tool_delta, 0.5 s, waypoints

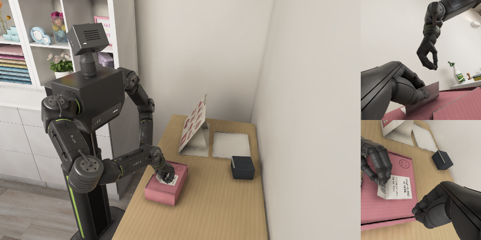R -51 825 875, -12 99 -8, 83 14 54, 0, tips 11 37 102, 19 41 105, 3 42 106, -11 42 102, -23 44 91. L -83 882 976, 30 48 -82, -50 81 29, 0, tips 15 -37 104, 17 -47 106, 4 -43 105, -10 -38 102, -23 -41 92. Base. Camera 979, 1 50 87, 100 -3 0

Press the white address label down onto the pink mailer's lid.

R549564530500500501500t500499499i500499500m500499499r501500500l500501501 L500500500500500500500t497488495i500509497m500505497r500500499l500500500 B500500500
